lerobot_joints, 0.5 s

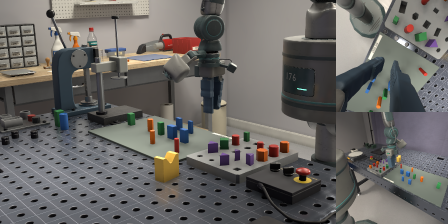R joints 5 48 120 3 11 56, 481 -34 114, 2 1 -100, 90 44 2, 20. Torso joints 404. Base. Camera 1148 1090 425, -41 -88 -24, -90 43 -4
{"j1.pos": 4.7, "j2.pos": 47.9, "j3.pos": 120.1, "j4.pos": 2.9, "j5.pos": 10.9, "j6.pos": 56.3, "grip.pos": 23, "t1.pos": 403.5, "forward.pos": 0.0, "left.pos": 0.0, "turn_left.pos": 0.0}

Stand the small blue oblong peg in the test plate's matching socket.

{"j1.pos": 18.3, "j2.pos": 50.9, "j3.pos": 111.2, "j4.pos": -0.3, "j5.pos": 17.3, "j6.pos": 56.2, "grip.pos": 23, "t1.pos": 403.5, "forward.pos": -0.1, "left.pos": 0.0, "turn_left.pos": 0.0}
